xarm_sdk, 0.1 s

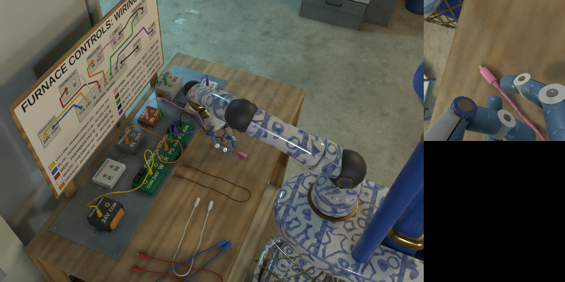R 447 -102 884, -69 12 -72, 70 -14 -70, 24, tips 0 28 102, 14 8 146, -13 8 147. Base. Camera 127 798 2071, 26 -58 -77, -91 -42 1
arm.set_servo_cartesian([447.5, -102.2, 884.3, -135.8, 0.4, 79.4])
arm.set_gripper_position(141)
arm.move_thumb(0.0, 28.2, 102.3)
arm.move_index(13.9, 7.7, 146.4)
arm.move_middle(-13.3, 7.6, 146.6)
base.move(0.0, 0.0, 0.0)

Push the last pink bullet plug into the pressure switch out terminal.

arm.set_servo_cartesian([430.4, -109.9, 866.0, -135.8, 0.4, 77.9])
arm.set_gripper_position(139)
arm.move_thumb(0.0, 28.4, 102.1)
arm.move_index(14.4, 7.2, 146.4)
arm.move_middle(-13.2, 7.6, 146.6)
